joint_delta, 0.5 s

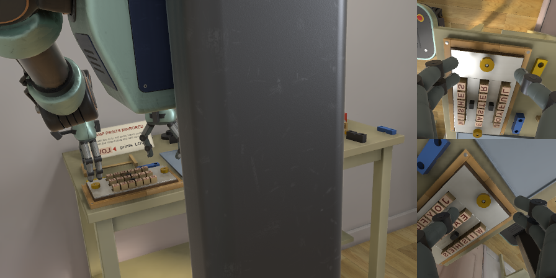R joints 42 -14 52 -11 -94 137, 622 -111 86, 1 0 -100, -62 -79 0, 70, tips 0 -44 146, 12 43 147, -12 43 147. L joints 44 -14 47 -10 -92 -167, 623 101 80, 0 0 -100, 100 6 0, 71, tips 0 45 145, 12 -43 147, -12 -43 147. Torso joints 837. Base. Camera -489 233 479, 87 -38 -30, -42 -91 -7

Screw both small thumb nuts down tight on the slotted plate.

R453524691507359453499t500500500i500500500m500501500 L441521710502351502500t500500500i500500499m500500500 B500500500
